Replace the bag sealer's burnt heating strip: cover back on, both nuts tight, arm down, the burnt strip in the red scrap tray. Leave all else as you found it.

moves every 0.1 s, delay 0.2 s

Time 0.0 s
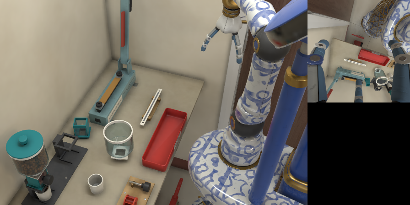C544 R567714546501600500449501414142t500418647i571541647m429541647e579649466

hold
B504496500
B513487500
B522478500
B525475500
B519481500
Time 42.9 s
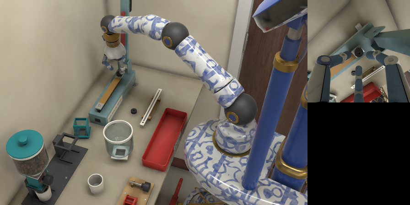C544 R459772589505599513600495503039t500472647i524514646m476514647e518690533

R501516502t500500501i501500501m498501501
R500512501t500499500
R500506500m497502501
Ri501501500
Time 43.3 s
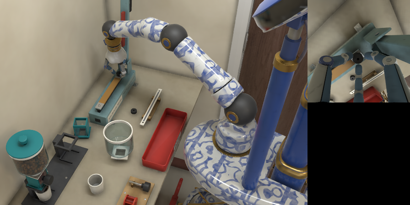C544 R459779590505599513600494503032t500475646i521512646m480512646e517693534

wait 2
Rt500502500i497499500m503498500
Rt500504500i496498500m505497500
Rt500504500
Rt500504500i496497500m505497500
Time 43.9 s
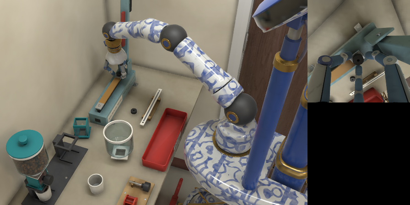C544 R459780590505599513600495503036t500474646i522513647m478513647e517694534

Rt500504500i496497500m505497500
R500500499500497500500t500504500i496497500m501499499
R500500500499478497500t500499500i495497500
R500500500498458494500t500504498i494497497m507496496
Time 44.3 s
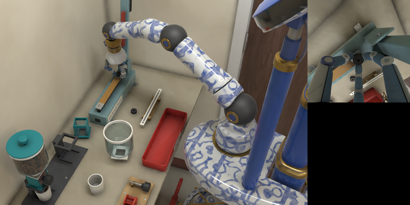C544 R459780590505599513600495503026t500478646i518510647m482510647e517694534

R500500500497449493500t500511495i486491492m517491492
R500500500497447493500t500519491i479487485m525486485
R500500500497446494500t500519490i477486484m526486484
R500499499497446494500t500518491i478486485e509501510
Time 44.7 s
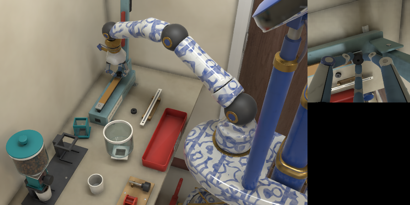C544 R459780590505599513584488552023t500479646i516510647m483509646e518694536

R501499499497447493500
R501499500497447493500
R501499500498447493500
R501499500498447493500
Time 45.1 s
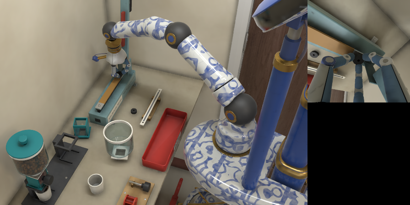C544 R459780590505599513519486597021t500481645i515509646m484509646e522695540

R501499499497447493500
R501499500497447493500
R501499500498447493500e506504508
R501499500498447493500
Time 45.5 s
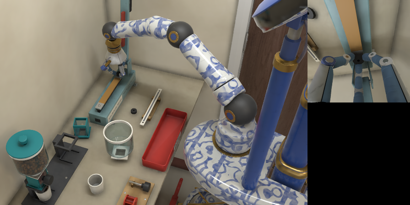C544 R459780590504599513442492581021t500481645i515509645m484509647e524696543

R502499500497447492500
R502499500498447492500t500518491i480486488
R502499500498446493500
R502499501498446493500
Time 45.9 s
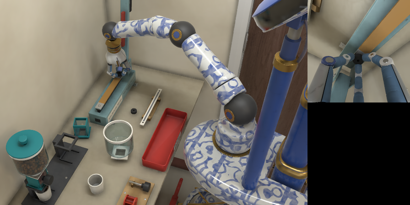C544 R459780590504599513401503514021t500480646i514509645m483509647e526698546

R501499501498447493500e504507508
R501499501498447493500
R501500501498447493500
R501501501498451493500
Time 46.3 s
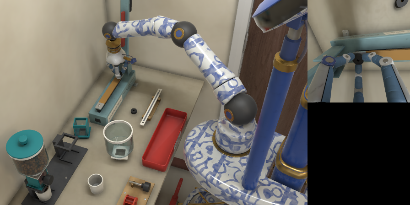C544 R459780590504599513422511438021t500480646i515508645m484509647e528700548

R501501501499469496500
hold
hold
R501500501500500499500
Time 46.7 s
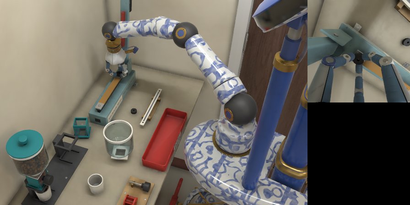C544 R459779590505599513478514403021t500481646i516508646m485510646e529701550

Rt500518491i477488486m523485485
R501501501500501500500
Rt500514493i482491490m518488489
Rt500505498i494497497m506496497
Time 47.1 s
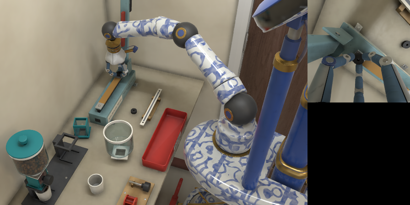C544 R459779590505599513480514403021t500481646i516508646m485510646e529701550

R501500501t500499500i501500500m500501500
R500497499500505500500t500499500i501500500m499501500
R500493497501513501500t500498500i501500500m499500500
R499492496502531504500t500498500i502501500m499500500
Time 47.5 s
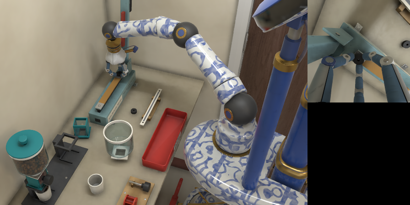C544 R459779590505599513479514403024t500479646i517509646m483511647e529701550

R498494496503547506500t500496500i504503500m495502500
R499497498503555507500i505504500e497495495
R500499499503556507500t500497500
R500500500502556507500
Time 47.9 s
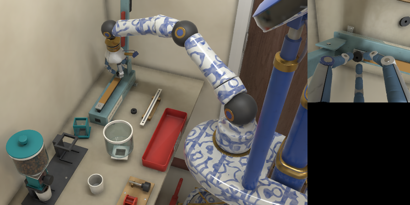C544 R458777589505599513432513428030t500476646i520510646m481512647e528698548

R499499500503556507500m499500500
R500499500503557507500m499500500
R501500499503556507500
R500500500503556507500e497497496
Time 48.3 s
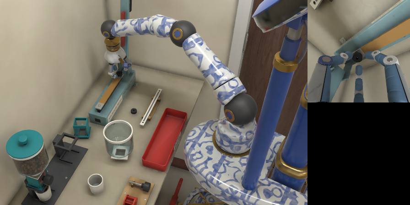C544 R458777589505599513400505505036t500474646i523513646m478513647e526696545

R500499500503556507500
R501500501503556508500
R500500500503556508500
R500500500503556507500
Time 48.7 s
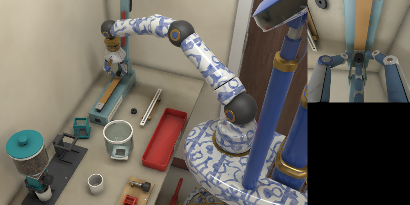C544 R459777589505599513438493578036t500474646i523513646m477513647e524695542

R500499500503556507500
R500499500503556507500
R500499499503556507500e496499494
R500500500503556507500
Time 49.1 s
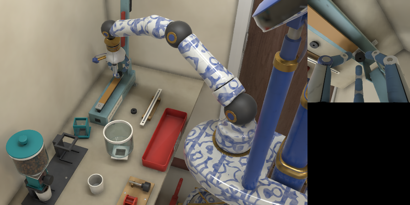C544 R459777589505599513518486597036t500474646i523513646m477513647e522693539

R501500501503556508500
R501501502503556508500
R501503503503553507500
R501507503502538505500
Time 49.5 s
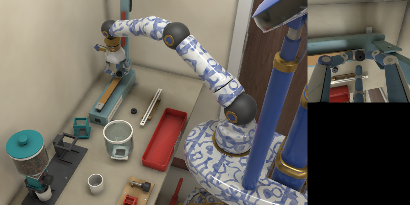C544 R459777589505599513586489549036t500474646i523513646m477513647e519692536

R501509503501520502500
R501506502500508501500
hold
hold
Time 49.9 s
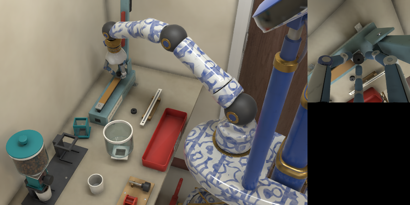C544 R459780590505599513600494503036t500474646i523513646m477513647e517693534

hold
Rt500502501i498500501m503498500
R500500500500499500500t500504501i496499501m505497500
Rt500504500i496498500
Rt500506500i495497500m505497500
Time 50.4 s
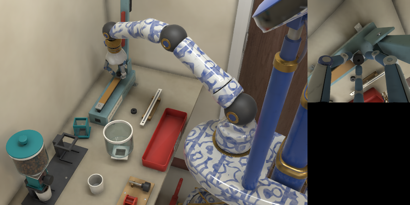C544 R459780590505599513600495503035t500475647i522513647m478513647e517694534

Rt500506500i495497500m505497500
R500499500500497499500t500501500m501499500
R500499500499478497500t500503498i497498498m504497498
R500500500498458495500t500509496i490494495m511493494
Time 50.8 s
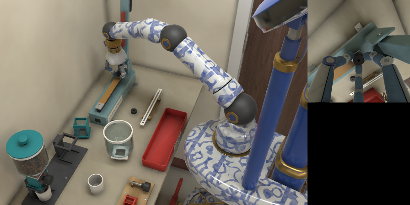C544 R459780590505599513600495504025t500479648i518511647m482510648e517694534

R500500500498449493500t500514494i485490491m518491490e507501510
R500500500497447493500t500515493i483488490m520491489
R500499500497447493500
R500499500497447493500
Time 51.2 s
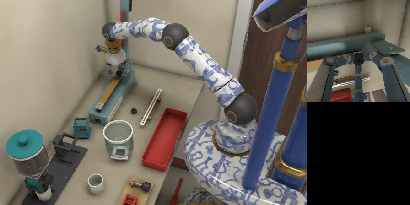C544 R459780590505599513578488561022t500481646i516511646m483509647e519694537

R500499500497447493500t500513494i485487490
R501499500497447494500m520491489
R501499500497447494500
R500499500498446493500
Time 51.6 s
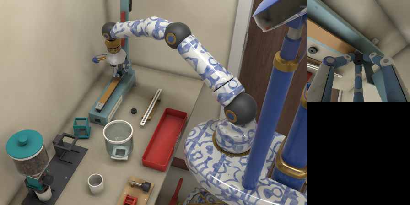C544 R459780590505599513509487599022t500482646i515511646m483509647e521695540

R500499500498446493500e506505508
R500499500497447493500
R500499500497447493500i487487492m521492488
R500499500498447493500
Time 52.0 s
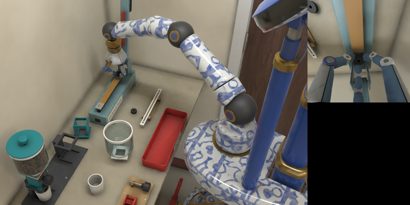C544 R459780590504599513434493575022t500481646i515511645m483509647e524696543

R500499500498447493500
R501499500498447493500
R501499500498447493500
R500499500498447493500e504506507
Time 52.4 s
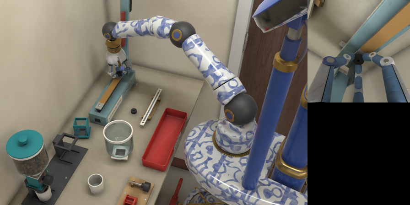C544 R459780590504599513400504504022t500481647i516509645m483509647e526698546

R500499500497447493500
R500499500497446493500
R501499500498446493500
R501499500499450494500t500515493i486490493m519493490
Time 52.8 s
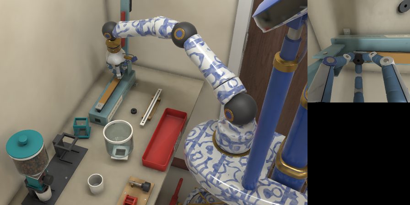C544 R459780590505599512429512431022t500480647i516509645m484509646e527700548

R501499500499469496500
hold
hold
hold
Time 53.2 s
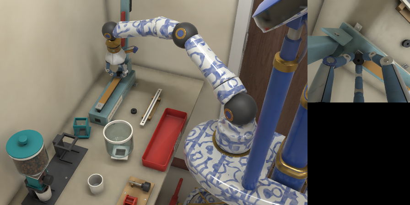C544 R459780590505599512479513403022t500480647i517509645m485509646e528702550

R501499500501500500500t500508497i492495497m509496496
R500498500t500499500i499500500m501500500
R500495499501505501500i501500500m499500500
R500491497501514502500t500499500i501500500m499501500
R499491496502531504500t500498499i502500499m499501499e499494497
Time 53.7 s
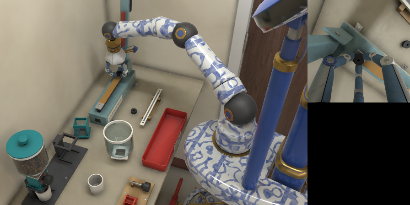C544 R459779590505599513479514403024t500479647i518510646m483510647e528702550

R498494495502547505500t500497500i502502500m498502500e497496496
R499497497502555506500t500495499i504503500m495503500
R500499499503556507500t500496500i503503501
R500500500503556507500t500498500
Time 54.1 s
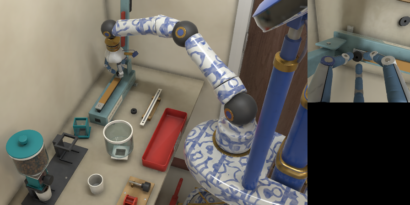C544 R458776589505599513432513428028t500477647i519510646m482511646e528699548

R500500500503556507500m498501500
R500499501503557507500i501501500
R500499500503556507500e497497495
R500500500503556507500
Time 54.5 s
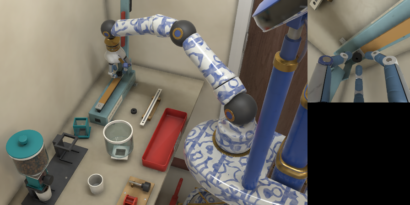C544 R458776589505599513400504505035t500474647i522512646m478513646e526696545

R501500500503556507500
R500499500503556507500
R500500500503556507500
R500500500503556507500
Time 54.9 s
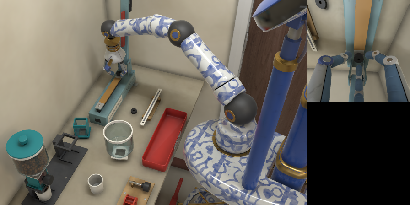C544 R459776589505599513438493578036t500474647i523513646m478513646e524695542

R500500500503557508500
R500499500503556508500e497497495
R500499500503556507500
R501500500503556507500
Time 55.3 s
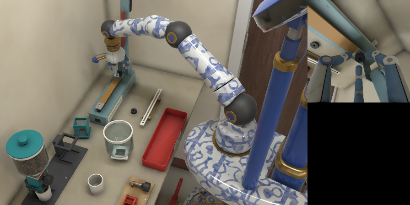C544 R458777589505599513519486597036t500474647i523513646m478513646e521693539

R500500500503556507500
R501501502503556507500
R501503503503553507500
R501507503502538505500
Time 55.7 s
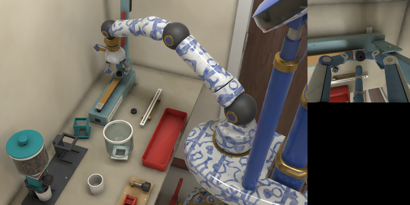C544 R459777589505599513586489549036t500474647i523513646m478513646e519692536

R502509503501520503500
R501506502500508501500
hold
R500500500
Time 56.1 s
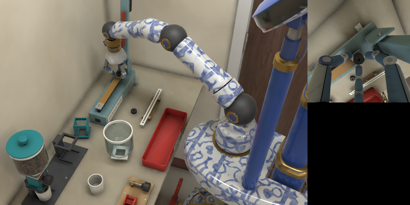C544 R459780590505599513600495503036t500474647i523513646m478513646e517693534

hold
Rt500503500i498499500m501499500
Rt500506500i496498500m503498500
R500500500500499500500
Rt500506499i496498500m503498500
Rt500506499i496498500m504498500
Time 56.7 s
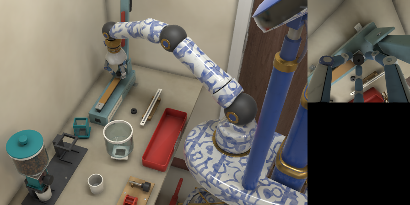C544 R459780590505599513600495502033t500476647i521512646m478513646e517694534

Rt500500499i496498500m503498500
R501500500500497499500i501500500m504498500
R501500500499478497500t500503499i497498499m502498499e505500506
R500500500498458495500t500510497i491494496m508495496
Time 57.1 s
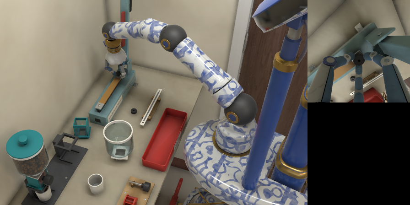C544 R459780590505599513600495503025t500480647i518511647m482511646e517694534

R500500501497449494500t500514495i485490492m514493493
R500500500497447493500t500516493i483488490m517492491
R501500500498447493500
R501499500498447494500
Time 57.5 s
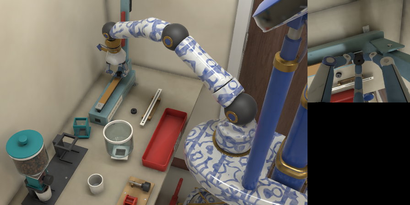C544 R459780590505599513584489553023t500481646i517511646m483509646e519694537

R501499500497447493500
R501499501497446493500e507505511
R500499501497447493500
R501499500497447493500
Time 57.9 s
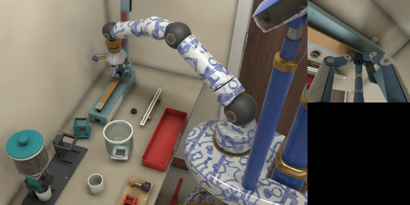C544 R459780590505599513519486597022t500482646i516510646m483510646e521694539

R500499500498447493500
R500499500498447493500i486489492m517491490
R500499500497447493500
R501499501497447493500
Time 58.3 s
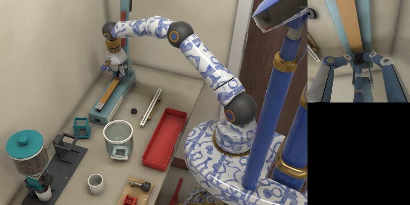C544 R459780590505599513442492581022t500482646i516510645m483510646e524696543

R501499500498446493500e506505508
R500499500498446493500
R500499500498447493500
R500499500498447493500
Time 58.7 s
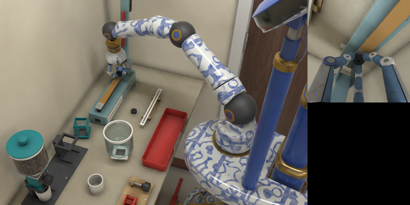C544 R459780590505599513401503514022t500481647i515510645m483509646e526698546

R500499500498447493500
R500499500497447493500i487490494
R500499500497447493500
R500499500498450494500
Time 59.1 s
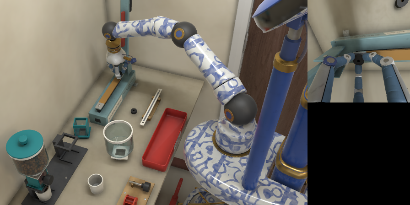C544 R459780590505599513422512439022t500481647i516509645m483509646e527700548

R500499500499469497500e504503505
R501499500500489499500
Rt500514493i488492494m513494493
Rt500512494i490493495m511495494
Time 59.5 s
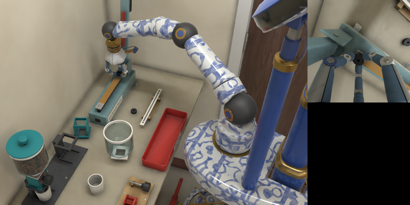C544 R459780590505599512477513403022t500481647i517509646m484509645e529702550

Rt500510496i492494497m509495496
Rt500503499i497498499m503498499
R500498499t500499500i501500500m500499500
R500495498501504500500t500499500i501501500m499500500
R499492497501512501500t500498500i502501500m499501500
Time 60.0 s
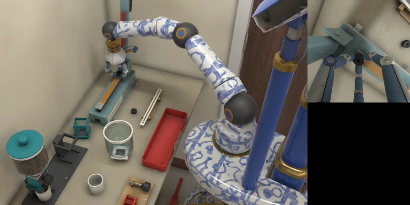C544 R459779590505599513479513403023t500480647i517509646m483510646e529702550

R498491496502530504500t500498499m499501499
R499494496503548506500t500495499i504502500m496503500
R499497497503555507500i504503500
R499499499503556507500m497502501
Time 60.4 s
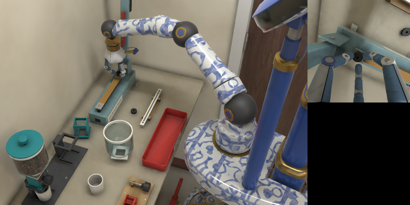C544 R458777589505599513448514415027t500477647i519510646m482510646e528700549

R500500500502556507500m498501501e497498497
R500499500503556507500
R501499501503556507500
R500500500503557507500
